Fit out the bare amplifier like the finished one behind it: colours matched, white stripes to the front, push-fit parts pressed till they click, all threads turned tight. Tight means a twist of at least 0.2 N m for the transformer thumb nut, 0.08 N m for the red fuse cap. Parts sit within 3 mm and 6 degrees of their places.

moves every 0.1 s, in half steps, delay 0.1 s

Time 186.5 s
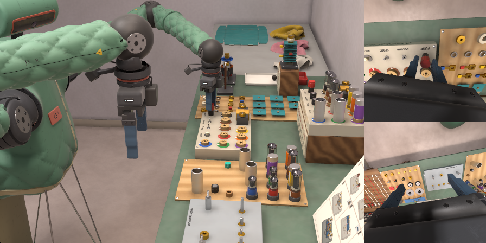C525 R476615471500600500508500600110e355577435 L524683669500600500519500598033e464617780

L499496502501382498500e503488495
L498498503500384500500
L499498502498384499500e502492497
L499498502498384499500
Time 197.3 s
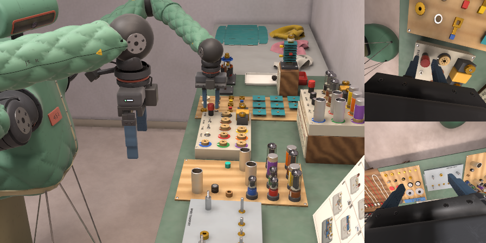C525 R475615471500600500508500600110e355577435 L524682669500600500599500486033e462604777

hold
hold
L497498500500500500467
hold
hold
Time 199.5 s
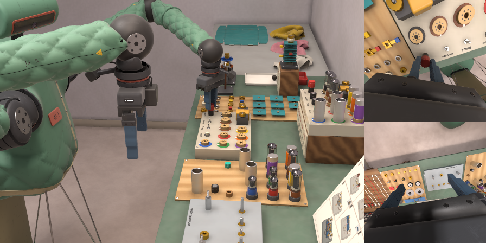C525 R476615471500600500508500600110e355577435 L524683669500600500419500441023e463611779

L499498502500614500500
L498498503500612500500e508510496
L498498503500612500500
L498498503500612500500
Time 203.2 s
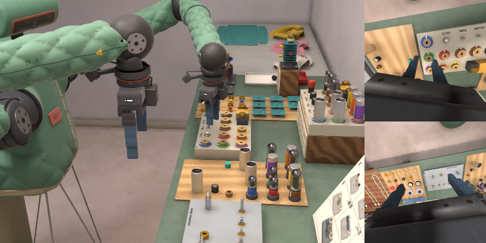C525 R476615471500600500508500600110e355576436 L522668601500600501547499588034e500598724

L493498389498494499500e538496389
L494500388498494499500e535500382
L494502385498494499500e532506380
L493504387498492499500e526506381
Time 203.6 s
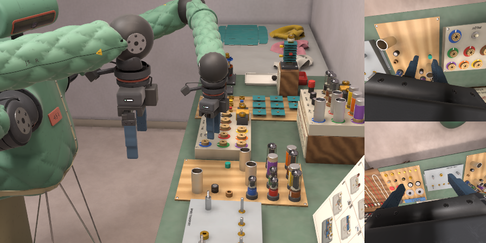C525 R475615471500600500508500600110e355576436 L521669577500600500543499590034e507597702

L493512389498492499500e521510385
L494520395500494500500e517516387
L494528412500496500500e515524400
L496532448e511526437
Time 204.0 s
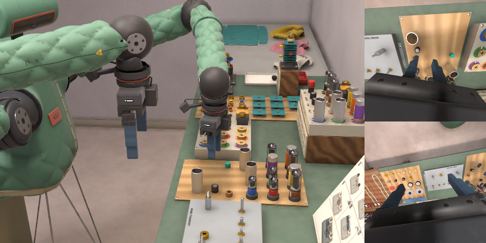C525 R475615471500600500508500600110e355576436 L520673555500600501539499592034e510598680

L498528479498498499500e509526467
L498520496e506520485
L499508502
L499502502
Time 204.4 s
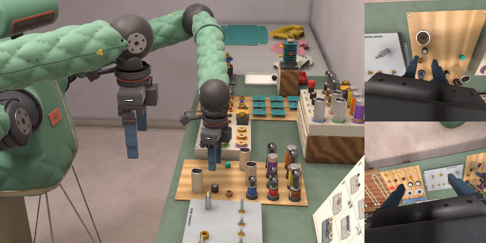C525 R476615471500600500508500600110e355576436 L520678553500600500538500592034e511601677

hold
hold
hold
hold
hold
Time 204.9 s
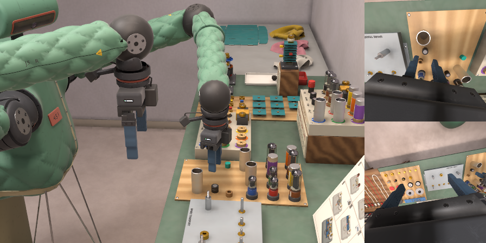C525 R475615471500600500508500600110e355576436 L520678552500600500538500592034e511601677

L498496503
hold
hold
L499524502
L499552502
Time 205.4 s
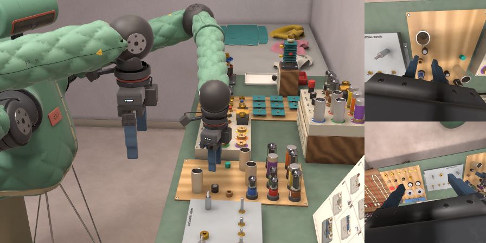C525 R475615471500600500508500600110e355576436 L520680552500600500538500592034e512602677

L497574500
L497578500e512546484
L498564503e509538484
L498538503e507528487
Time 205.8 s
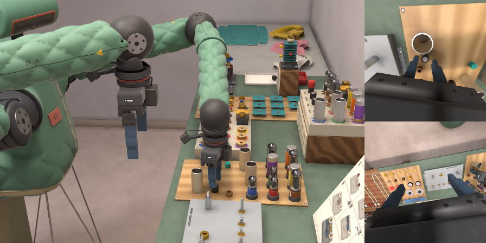C525 R476615471500600500508500600110e355576436 L520695552500600500538500592034e514609675

L498516503e504518491
hold
hold
hold
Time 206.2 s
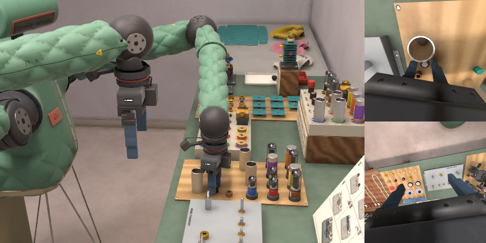C525 R475615471500600500508500600110e355576436 L520697552500600500538500592034e514611675

hold
hold
L500496500
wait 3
L497498500500500500466
hold
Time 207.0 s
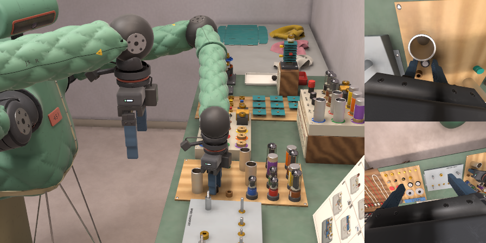C525 R475615471500600500508500600110e355576436 L520697552500600500538500592034e514611675

hold
hold
hold
hold
L498484506
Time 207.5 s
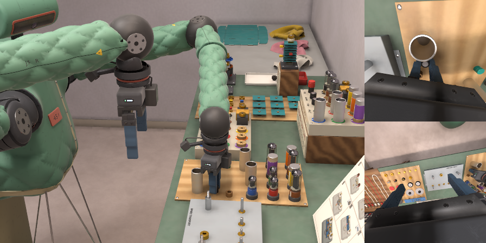C525 R475615471500600500508500600110e355576436 L520697552500600500538500592020e514611674

L500464514
L500448537498498499500
L500448569500496500500
L500456596499492502500e489478583
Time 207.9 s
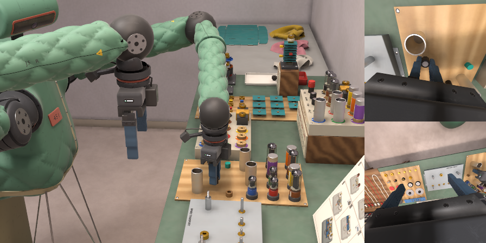C525 R475615471500600500508500600110e355576436 L520689559501600500537500593020e513606683

L501464609499492502500
L501472612500492500500
L501480609502492501500
L502480610502492501500e475494593
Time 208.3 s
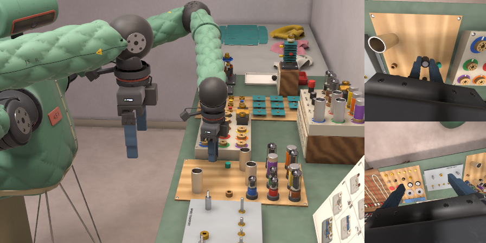C525 R475615471500600500508500600110e355576436 L521684581500600500532500595020e508603704

L502482614500492500500e469494598
L501482612500492500500e467498597
L501482612500492500500e464502595
L500482610502492501500e461504592
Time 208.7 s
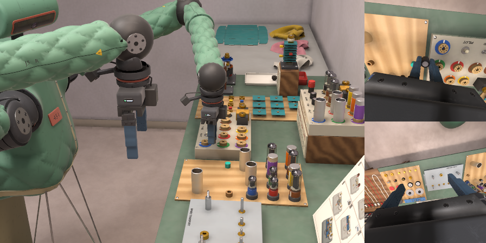C525 R475615471500600500508500600110e355576436 L521680604500600499526501597020e500601727

L501484612502492501500e456506592
L503482613500492500500e452508591
L501482612500492500500e448510590
L501486612500492500500e445514586
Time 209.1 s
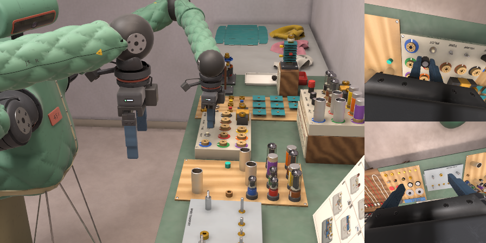C525 R475615471500600500508500600110e355576435 L522677627500600499521501598020e489602747

L501490612502490501500e444518585
L502498607500492500500e444520578
L501512599501492498500
L501522574
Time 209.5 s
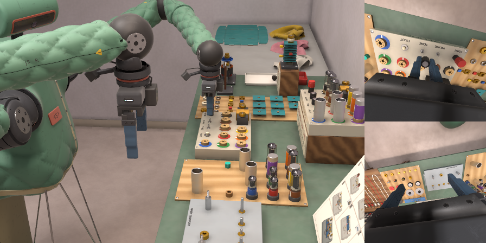C525 R475615471500600500508500600110e355577435 L522678648500600499515501599020e476606765

L500528544502496501500
L498526516
L498518503
L499508502
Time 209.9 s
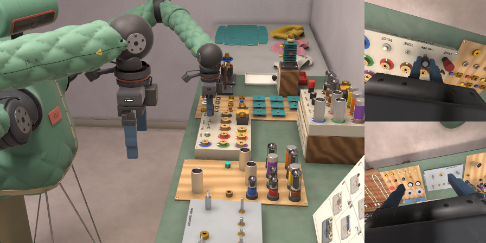C525 R476615471500600500508500600110e355577435 L522683654500600500513500599020e474610769

L499502502
hold
hold
hold
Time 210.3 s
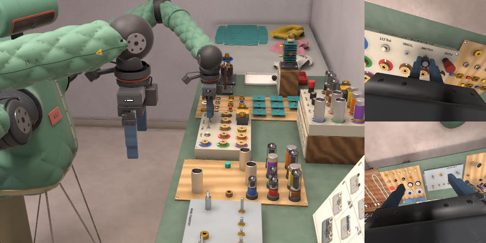C525 R476615471500600500508500600110e355577435 L522684654500600500513500599020e474610769

hold
hold
L497498500
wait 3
L498500503
L498504503
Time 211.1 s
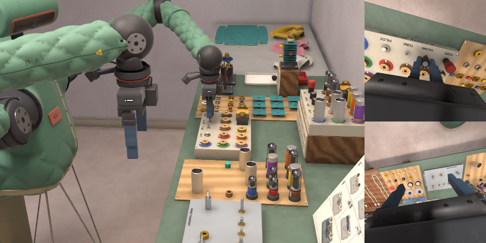C525 R475615471500600500508500600110e355577435 L522684654500600500513500599020e474610769

L498508503
L499512502
L499516502
L499518502
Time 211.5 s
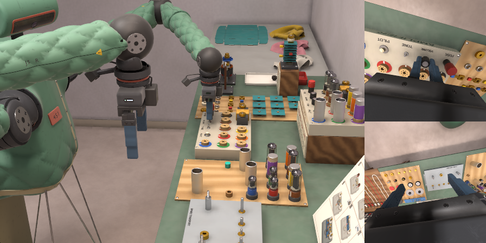C525 R475615471500600500508500600110e355577435 L522687654500600500513500599020e475611769

hold
hold
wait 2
L499510502e505500496
L499520502
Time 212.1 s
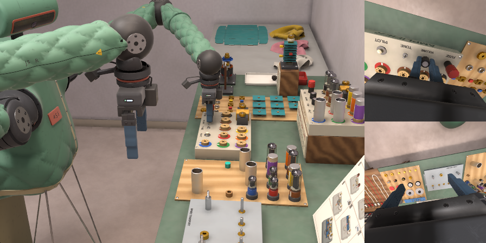C525 R475615471500600500508500600110e355577435 L522688654500600500513500599020e475612769

L499526502
L499530502
L499530502
hold
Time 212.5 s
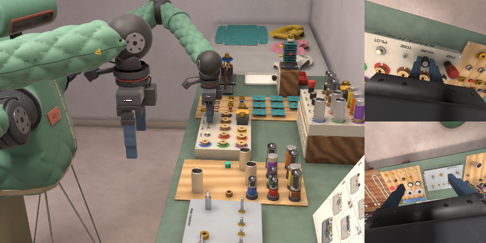C525 R475615471500600500508500600110e356576435 L522688654500600500513500599020e475612769

hold
hold
L499516502
L499506502
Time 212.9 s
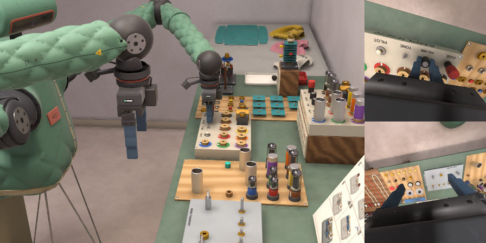C525 R475615471500600500508500600110e356576436 L522688654500600500513500599020e475612769

L499498502
L497494500
hold
hold
